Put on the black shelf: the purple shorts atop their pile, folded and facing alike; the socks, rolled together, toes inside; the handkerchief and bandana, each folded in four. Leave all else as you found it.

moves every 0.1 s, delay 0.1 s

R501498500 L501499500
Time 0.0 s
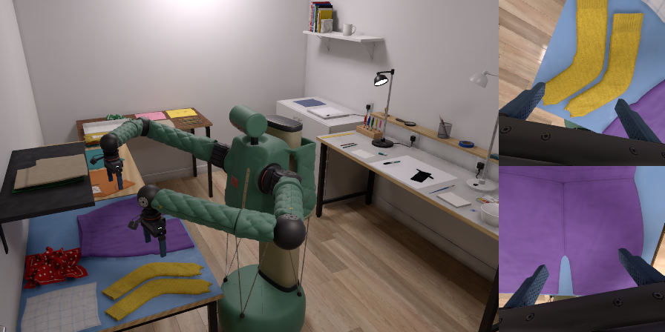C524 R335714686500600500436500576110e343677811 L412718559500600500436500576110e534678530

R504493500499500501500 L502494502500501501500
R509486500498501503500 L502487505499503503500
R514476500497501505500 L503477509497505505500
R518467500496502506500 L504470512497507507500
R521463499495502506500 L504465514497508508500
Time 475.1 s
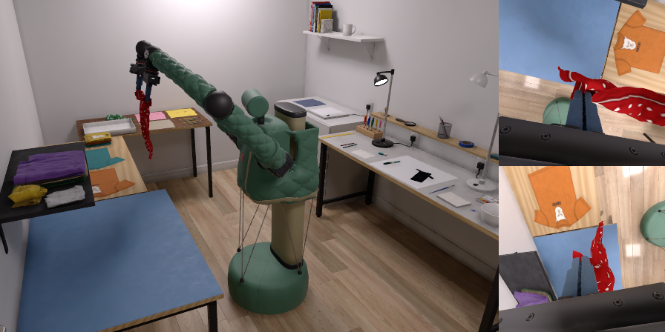C524 R347618784478597489588525541002e395623897 L372619731477597489458500591002e471603652

hold
hold
hold
R501499499 L501499499
hold
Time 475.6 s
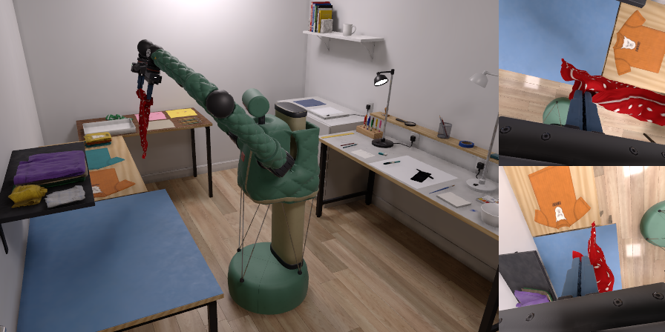C524 R349617785477597489588525541002e395623897 L374618731477597489458500591002e472603652

R503499496 L504499495
R501503489 L502503488
R499508479 L499509478
R497512472 L497512471
R496514470 L496514468
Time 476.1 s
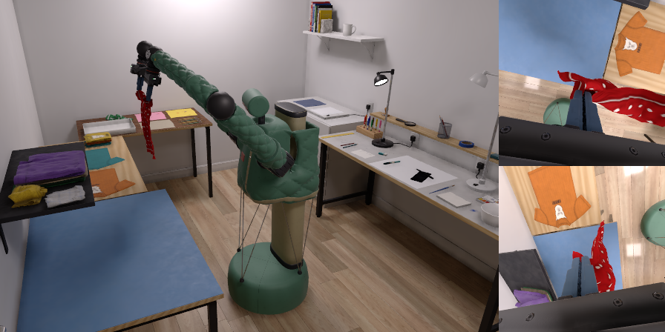C524 R349619781477597489588526541002e393623894 L374620727477597489458500591002e473604648

R496514471 L496514469e501514483
R495514474 L496513471e502513485
R495515474e490498479 L496513472e500514485
R494515473 L494516471e498516484
R493516472500501501500 L493517471
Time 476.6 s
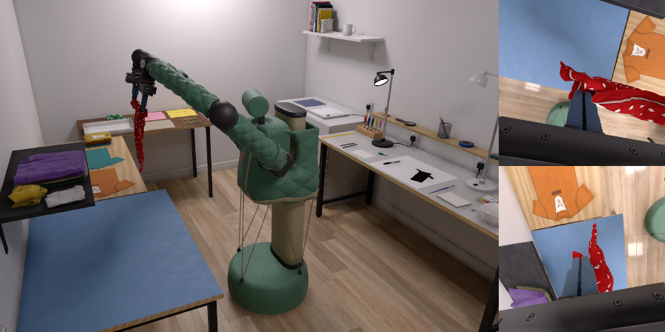C524 R345628766477597489588525541002e389622885 L371628711477597489458500591002e476611638

R491518474 L492517472
R490518475 L491517473499500501500
R490517476499500502500 L490517475499500502500
R489518476498500503500 L489517475499500503500
R489517476498500503500 L489518475499500503500e498515489
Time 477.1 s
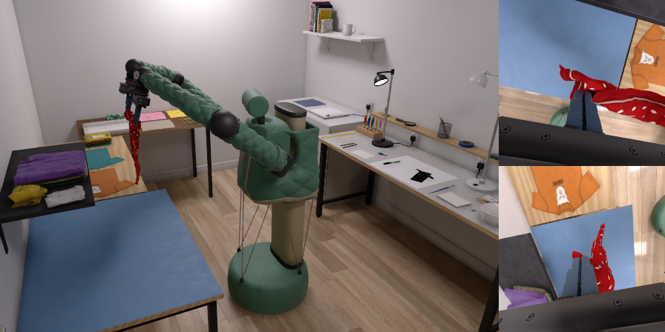C524 R339638751476596489588527540002e384622875 L365638696476596488458500591002e477619630

R488518476499500503500 L489519475499500503500e498514490
R487518477499500503500 L488518475499500503500e497515490
R487519477499500503500 L487519476498500503500
R486520477498500503500 L486520477498500503500
R485520478498500503500e489508479 L486520478499500503500
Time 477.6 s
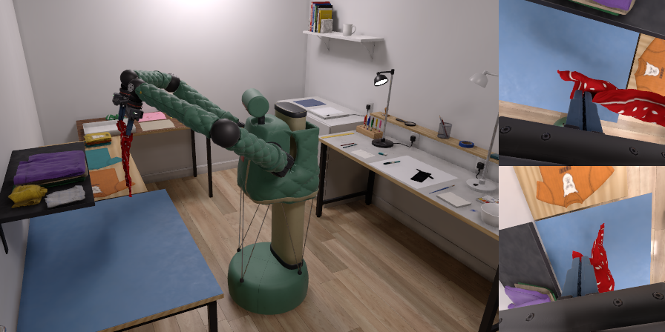C524 R332649739471595487586532539002e379624866 L358649682471595486458500591002e478625624

R485520479499500503500e490507479 L485519479499500503500
R486519480499500504500e489509478 L485520479499500503500
R485520481499500503500e488511479 L485520480499500503500
R483521481498500503500e488512478 L484521480499500503500
R482520482498500503500 L483521481498500503500
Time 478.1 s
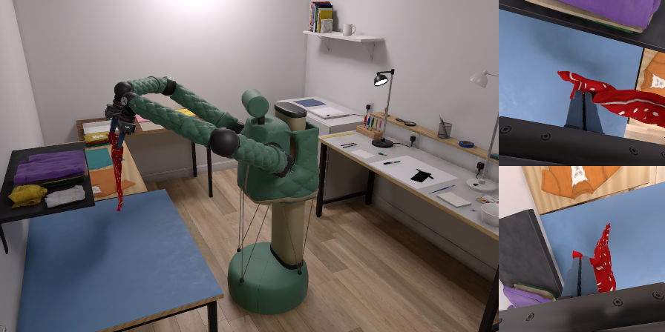C524 R323661727466593485584537539002e375627857 L349661671466593485458500591002e477633619

R483521483499499503500 L483520483498500503500
R486517486499499502500 L486517486499500503500e490512499
R489512491499500502500 L490512490
R495505496 L496505496
L499500500499500501500
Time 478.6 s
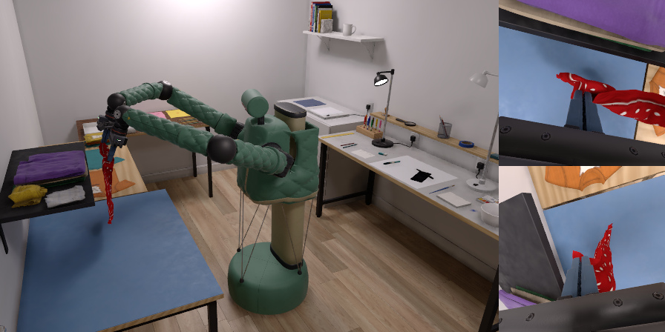C524 R314672719462591483583541538002e371632850 L340671662462591483458500591002e475638617

L501498501
hold
hold
hold
L500499501
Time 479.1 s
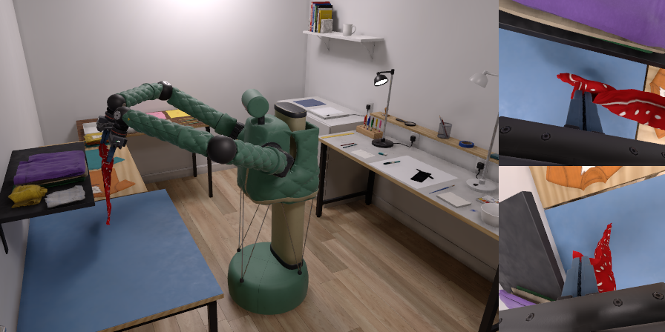C524 R314672718462591483582542538002e370632850 L340672661461590482459500591002e475638617

R500499502 L499499502
hold
R500499501
hold
hold
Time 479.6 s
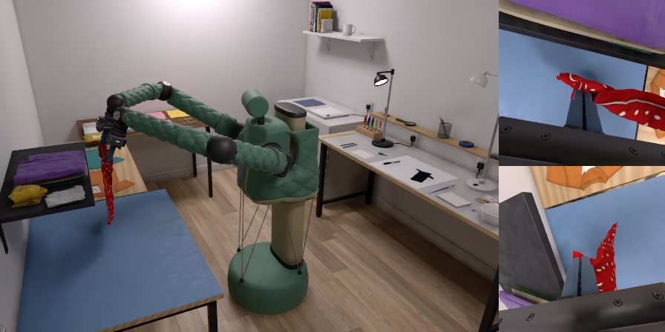C524 R313672719462591483582542538002e370633850 L339672662461591482459500591002e474638618

R501499501
hold
hold
hold
hold
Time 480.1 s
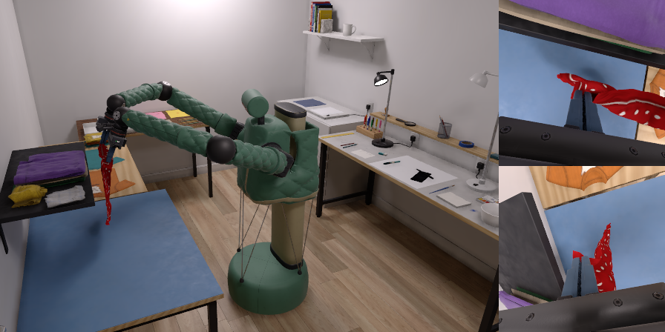C524 R313672719462591483582542538002e370633850 L339672662461591482459500591002e474639618

hold
hold
hold
hold
hold
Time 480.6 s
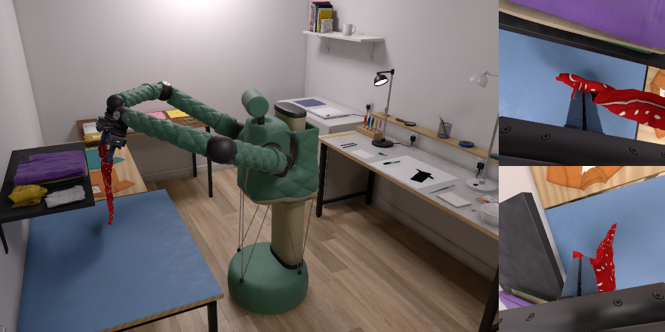C524 R313672719462591483582542538002e370633850 L339672662461591482459500591002e474639618

hold
hold
hold
hold
R495501499499500501500 L496501496500500501500
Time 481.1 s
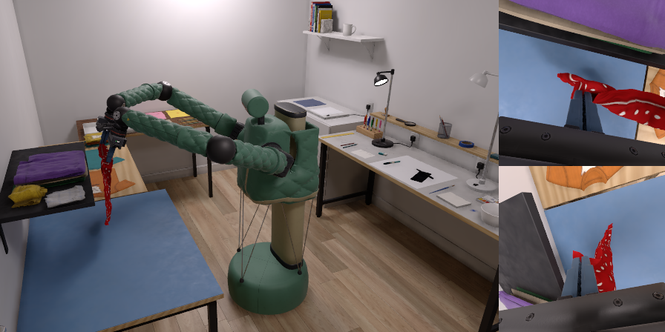C524 R313672719462591483582542538002e370633850 L339672662461591482459500591002e474639618

R488505498498500503500 L491505491499500503500
R481512497498500505500e493510492 L485512487498500505500
R478517496497500507500e493511492 L483518486497500506500
R484522496497500506500e492514493 L486523490498500506500
R491527497498500504500e490517493 L491527495498500505500
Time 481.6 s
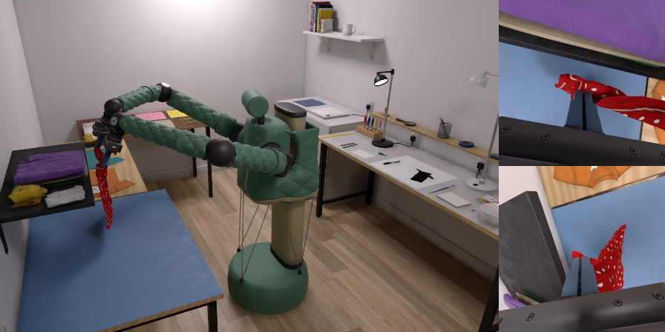C524 R305678717456587480579548537002e369635849 L333678656456588480459500591002e473642616

R497529499e490517494 L498528499
R503529502e492516496 L504529502
R511527506e494514501 L511528506
R519524508500500499500 L518524508501499499500
R523523510501500499500 L523522510501499498500
